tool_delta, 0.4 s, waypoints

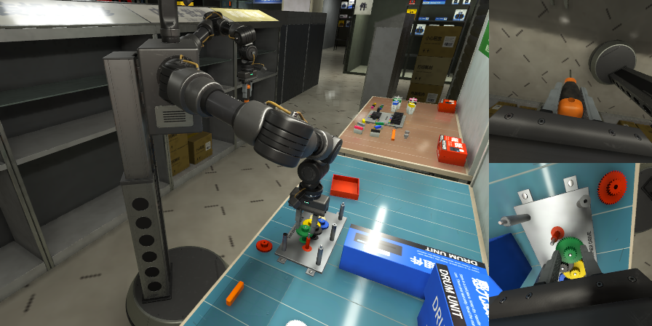R 203 597 743, 0 100 0, -86 0 51, 38. L 19 370 1524, 0 100 0, -53 0 -85, 33. Base. Camera 661, 1 45 89, 100 -2 0

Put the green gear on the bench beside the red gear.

R500500500500500500462 L500500500500500500469 B500500500
